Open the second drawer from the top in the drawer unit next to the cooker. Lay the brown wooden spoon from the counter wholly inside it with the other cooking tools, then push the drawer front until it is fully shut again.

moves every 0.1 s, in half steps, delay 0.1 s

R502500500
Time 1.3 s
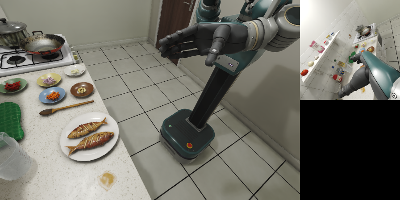C546 R521531317428524435437516576096t515488623i521606624m504606625r487607622l472604602e551491400

R501498504503498494500t500506501i500494501m500494500r500494500l500496502e484502507
R500496512509494487500t500511501i500489501m500488500r500488500l500491504e462506519
R496494522512488480500t500511501i500488501m500488500r500488500e439510533
R491492527515486474500t500512500i500488500m500488500r500488500e436508545
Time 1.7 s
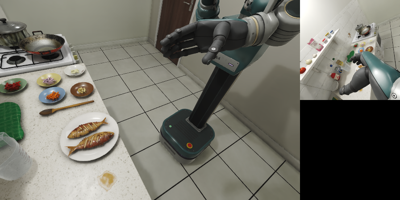C546 R521531319432531434436517575086t515496624i521597626m504598625r488598622l472598605e547491402

R488492530518484471500t500512500i500489500m500488500r500488500l501495503
R488494530520482471500t500512500i500489500m500488500r500488500l501491503
R485496534520482473500t500513500i500489500m500488500r500488500l500486503
R481498535520480473500t500511500i500489500m500488500r500488500l500484501
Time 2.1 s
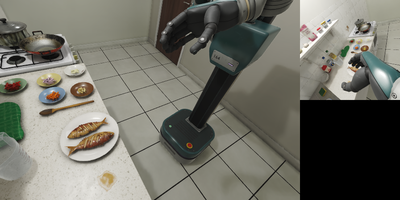C546 R518531326450555432430522569054t515512624i521581626m504581625r488581622l473587609e533492415

R479500537520478473500t500510500i500494500m500493500r500495500l500488500
R474502538521478476500t500502500i500494500m500495500r500495500l500496500
R470506541521476478500t500502500m500497500r500497500l500497500
R464508546520474480500t500499500i500498500m500499500
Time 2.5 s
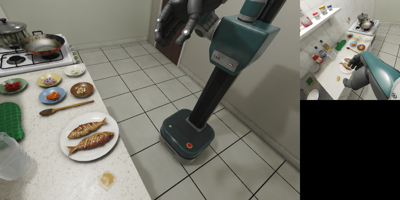C546 R514532333470570435425525561039t515520624i521573626m504573625r488574622l472576609e526494424

R459512551518472481500t501509498i500495499m500497499
R453516554517470485500t500502500i500499500m500499500
R444522556516468489500t500505499i500497499m500498499
R437526559516466493500t499498501i500502500m500501500
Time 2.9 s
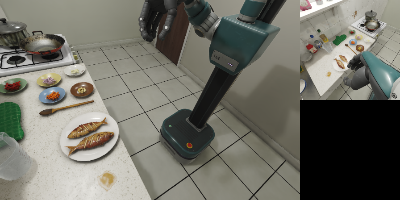C546 R505535344492580441417528548032t515524624i521570625m504571625r488572622l472574609e517500438

R433530562511464498500
R428532563508462502500m500501501
R424536563505464505500t500499500
R423538562502464511500
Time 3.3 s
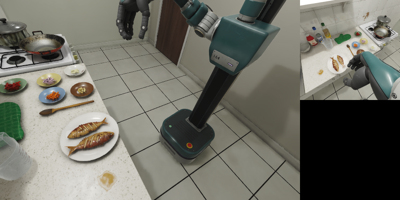C546 R488543359509585447406525524034t515522624i521571625m504572625r488572622l472574609e507514459

R425540561499464514500
R424542563499466514500
R428544563499468516500
R432548564500468518500
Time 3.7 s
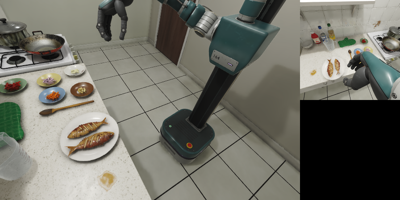C546 R474551371513585450401517503035t515522624i521571625m504572626r488572622l472574609e505525472

R438554567502468521500e515552570
R444558568504470521500e519550567
R452560570506472524500
R457564571507476526500
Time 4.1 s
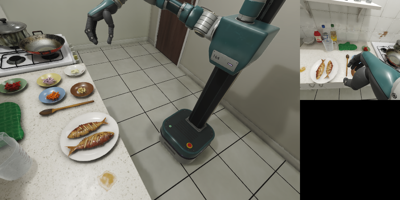C546 R460563385512588454402503480035t515522624i521571625m504572626r488572622l472574609e508536487

R463566572509478528500
R470568571511480529500
R478568569511482529500
R485570568512484531500
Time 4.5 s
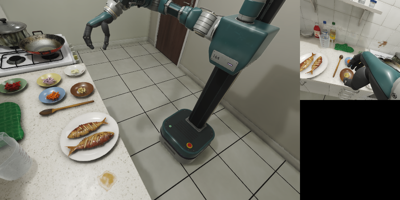C546 R452577400500592462407485465035t515522624i521571625m504572626r488572622l472574609e513547499

R491570567512484531500
R495572566512486531500
R500570563512490531500
R504570562512492531500
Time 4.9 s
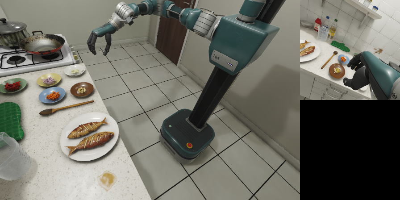C546 R449592415483593469417469454035t515522624i521571625m504572626r488572622l472574609e522555509

R508562553511492529500
R508550540508494522500
R508528524506496513500
R504512509
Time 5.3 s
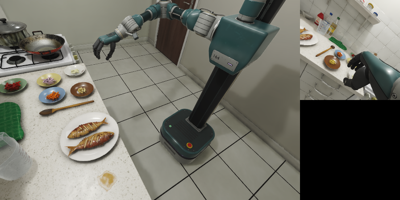C546 R449604425467591475426458447035t515522624i521571625m504572626r488572622l472574609e531559516

hold
hold
hold
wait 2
R504496499
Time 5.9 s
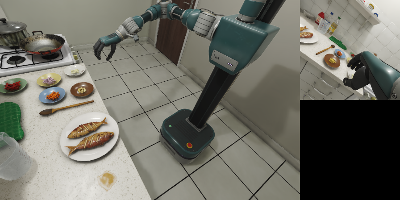C546 R449605426466591475427458447035t515522624i521571625m504572626r488572622l472574609e532560517

R506496499
hold
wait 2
R502500500
R502508500e502512500
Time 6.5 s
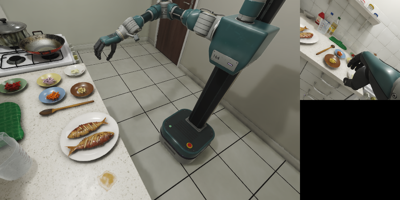C546 R449605426466591475427458447035t515522624i521571625m504572626r488572622l472574609e532560517

R502516498e500524500
R502524498e500532500
R502532498e500536500
R504542499e502544500
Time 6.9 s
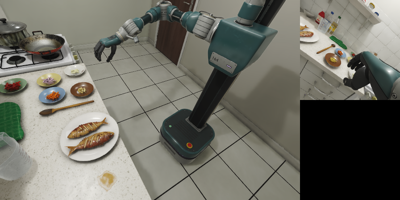C546 R449608426466591475427458447035t515522624i521571625m504572626r488572622l472574609e532564517

R504548499e500548500
R502554500e500550500
R502558500e498548500
R502554498e500548500
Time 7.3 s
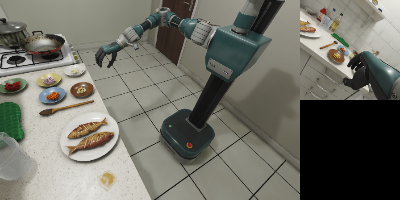C546 R449618426466591475427458447035t515522624i521571625m504572626r488572622l472574609e532573517

R502548498e500548500
R502542498e500548500
R502546500e500546500
R504544501e502546500
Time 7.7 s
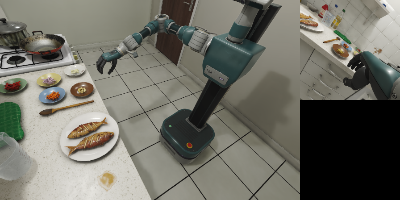C546 R449629426466591475427458447035t515522624i521571625m504572626r488572622l472574609e532583517

R502540500e502544500
R502538498e500538500
R502534498e500534500
R502532498e500534500
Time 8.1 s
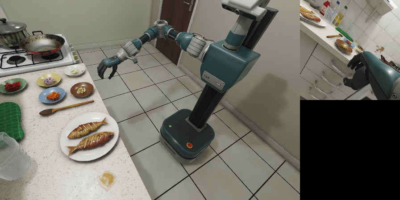C546 R449638426466591475427458447035t515522624i521571625m504572626r488572622l472574609e532592517

R502532500e500534500
R502534500e500534500
R502534500e500536500
R502536498e500538500
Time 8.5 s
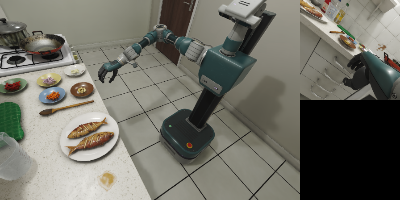C546 R449647426466591475427458447035t515522624i521571625m504572626r488572622l472574609e532601517

R504538499e500540500
R502540498e500540500
R502538500e500540500
R502536500e500540500
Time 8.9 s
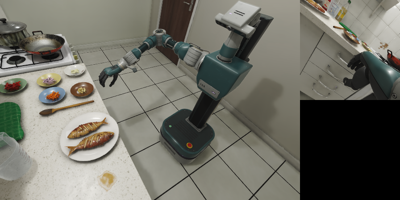C546 R449654426466591475427458447035t515522624i521571625m504572626r488572622l472574609e532607517

R502538500e502542500
R502538498e500540500
R502536498e500538500
R502534498e500538500
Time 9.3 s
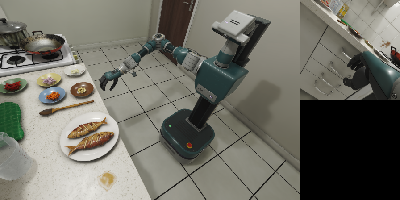C546 R449662426466591475427458447035t515522624i521571625m504572626r488572622l472574609e532616517

R502536500e500538500
R502536500e500538500
R502538500e500540500
R502534500e502542500
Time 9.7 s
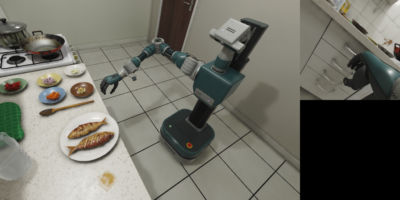C546 R449670426466591475427458447035t515522624i521571625m504572626r488572622l472574609e532624517

R502526500e502540500
R502516498e500530500
R502510498
hold
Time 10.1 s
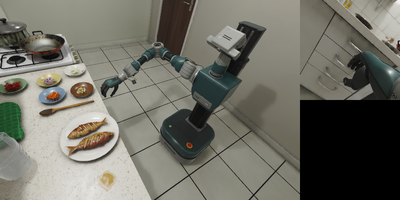C546 R449676426466591475427458447035t515522624i521571625m504572626r488572622l472574609e532632517

hold
R502500500
hold
hold
R495504495
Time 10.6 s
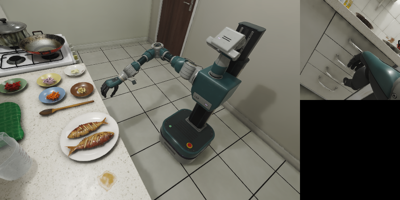C546 R449676426466591475427458447035t515522624i521571625m504572626r488572622l472574609e532632517

R482510486
R467520473
R452530464
R450536462502500502500
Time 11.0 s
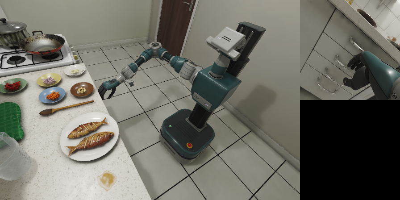C546 R444679422466591475427458447035t515522624i521571625m504572626r488572622l472574609e528630514

R458536467
R470530476
R481524484
R488518489e483508484
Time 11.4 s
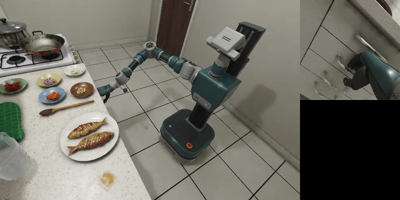C546 R436687416466591475427458446035t515522624i521571625m504572626r488572622l472574609e517627504

R489518492
R491514494
hold
Rm499504500
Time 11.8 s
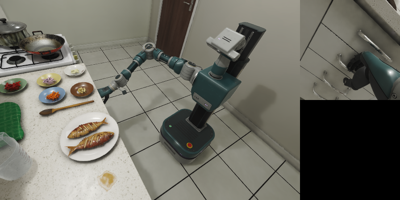C546 R434689415464590475428456447033t515522624i521571625m504568625r488572622l472574609e515628502

Rm499505500
R495508493m499503500r500499500
R495510493t500505500i500496500m500497500r500495500l500495500
R497512495m500497501r500495500
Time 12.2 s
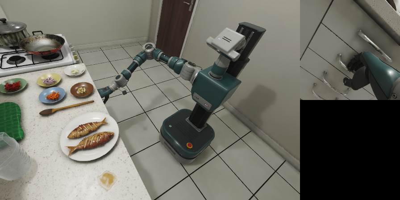C546 R434689415463589474428455447031t515523624i521571625m504566624r488570622l472573609e515628502

R498514500t500505500i500496500m500497501r500495500l500495500
Rt500504500i500496500m500496501r500495500l500495500
R502502498t500504500i500496500m500496500r500495500l500495500
Rt500504500i500496500m500495500r500495500l500495500
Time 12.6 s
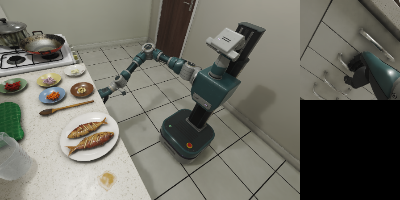C546 R434691414465590475427457447020t515528624i521566625m504561625r488564622l472567609e515628501

R504498501t500504500i500496500m500495500r500495500l500495500
Rt500504500i500496500m500495500r500495500l500495500
Rt500504500i500496500m500495500r500495500l500495500
R502498500t500504500i500496500m500495500r500495500l500494500
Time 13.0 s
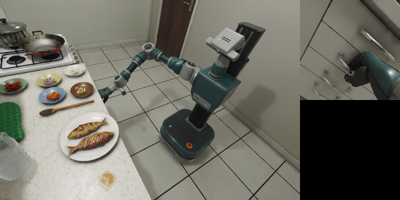C546 R434691415466591475427458446010t515533624i521561625m504555625r488558622l472561609e515628501

R508500502t500505500i500496500r500495500l501500500
R515500507t500505500i500495500r500495500
R526500513500502498500t500505500i500499500r500499500l501500499
R537500521t500505500i500498499
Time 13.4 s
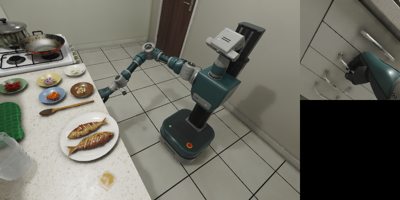C546 R435691415466591475427458446004t515538624i521561627m504552626r487556623l472563610e515628502

R555500531500500498500t500501499i500492498r501495498
R575498543501500496500t501509496i499484496m500492496r501492497l502495499
R588498552t502521490i499478493m501488494r501491496
R588500552502502498500t504530483i499476490m501488494r501493497l501497499e570506559
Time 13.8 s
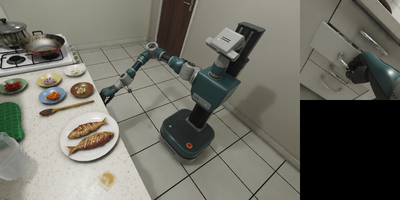C546 R446691422468591476426460446000t516545622i521558626m504551625r487554622l472562609e522629509

R584500549503502496500t504528484r501495498e571500553
R584498549503500496500l500498500
R588498552503500496500l500499500
R590496552
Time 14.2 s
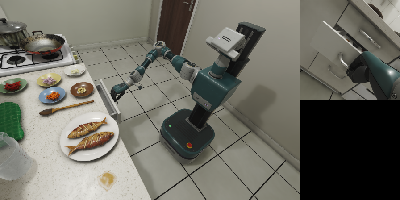C546 R463691432469592478426462445000t516548621i516556625m505548624r488552621l472561609e537630520

R588496552503502496500l501498500e596496541
R588496552e605498537
R584496549501500496500e604498529
R577496544501500496500l501497499e598494521
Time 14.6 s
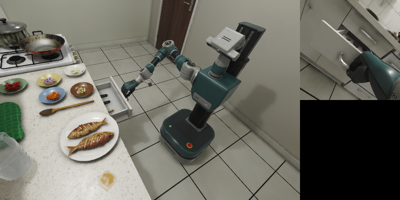C546 R481691442471593480425464445000t516548621i517556625m505548624r488552621l473560610e556630529

R561496534e579490513
R544496525l500498499
R526496515500500498500t504527484
R511496506r500497499
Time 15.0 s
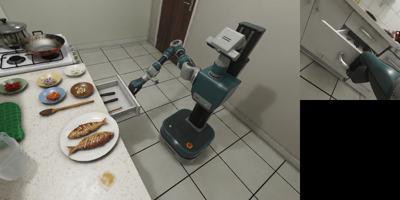C546 R492691449472594480424466444000t516547621i517556625m505548624r488551621l473560609e573629532

Rl501499500
R502496500500502500500
hold
Rt503526485
Rt501513494i502490497m500496498r500498499l500499500
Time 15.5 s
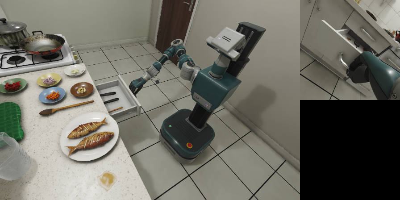C546 R492691449473594480424466444000t516547622i517556625m505548624r487552622l473560609e574627532

R504494501t500499500i500501500m500501500r500501500l500501500
R506494503
Rt500499500i499501500m500501500r500501500l500502500
Rt500498500i499501500m500501500r500502499l500502500
R504496501t500497500i499502499m501503499r500503499l500503500
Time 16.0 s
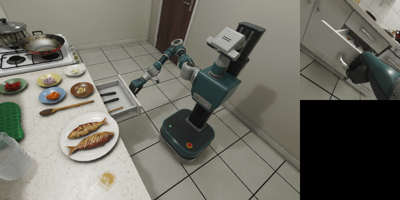C546 R493691449473594480424466444000t517546622i517559626m505550625r487554622l473562609e574627532

R504496501t499488501i500509499m501516501r500508500l500508500
R504494501t498484502i501513499m500516500r500514500l500509500
R504490501t499486502i503511500m499514499r500513499l500506500
R504488501t499491501i502502500m499507499r501507500l500501500
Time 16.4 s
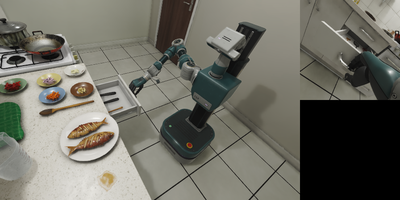C546 R493690450473594480424466445018t515533623i518569625m505564625r487565622l473570609e575626532

R504474501i501497501m499505501r501501500
R506460503i501496500m499505501
R509446506t500499501m499503501
R511432506i501499500m500499500
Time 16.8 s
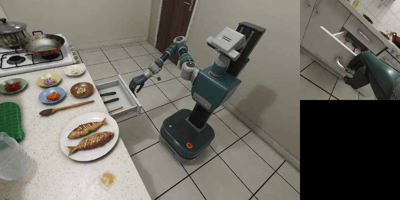C546 R495682451473594480424466444027t515527624i520567625m504570625r488569621l473570609e578617532

R510434502m500497500
R506448499
R502468498
hold
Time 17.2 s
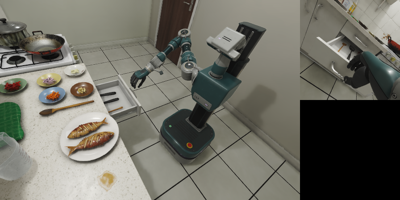C546 R496671451473594481424466444026t515527625i521567625m504567625r488568621l473570609e581606529

hold
hold
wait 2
R498502500
hold
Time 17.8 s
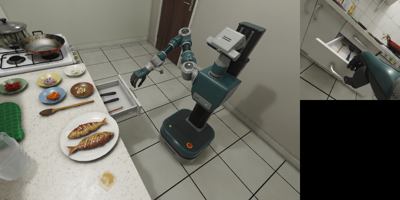C546 R496671451473594480424466444025t515527625i521567625m504567625r488568621l473570609e581603529

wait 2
Rt500499500i500501500
Rt500495501i500507502m500495497r500498499
Rt500483502i498520503m501483484r500486492l501495499
Rt500470500i496528500m502477467r502472472l505478487
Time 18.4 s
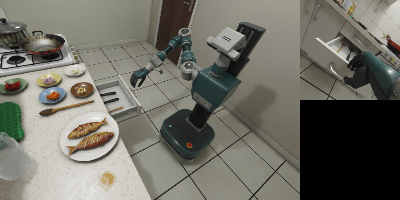C546 R496671451473594480424466444032t515521626i520576628m504560620r488564619l473569609e581604529

Rt500468497i495530496m502483457r502475457l507470469
Rt500477496m501493470r502487456l505477459
Rm501500484r501498476l502491465
Rm500500494r500501489
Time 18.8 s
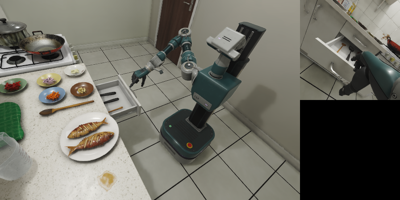C546 R496671451473594480424466444068t515491623i516604624m506543579r490539573l479538573e581604529

Rm500500496r500501496
Rl500501497
Rl500500499
Rl500500499
R494500497498502500500t501510502i500497501
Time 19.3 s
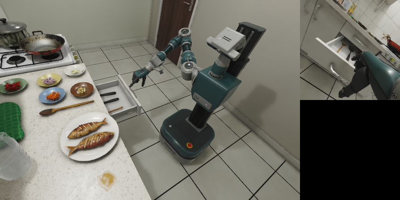C546 R496671451473594480424466444071t515488623i515605624m506543574r490540566l479539560e581604529

R475500491494506501500t501515502i500491502
R451500482487510504500t500516498i499489501
R424498473479516504500t500512493i500488500
R407496467475522505500t500511486i500489493
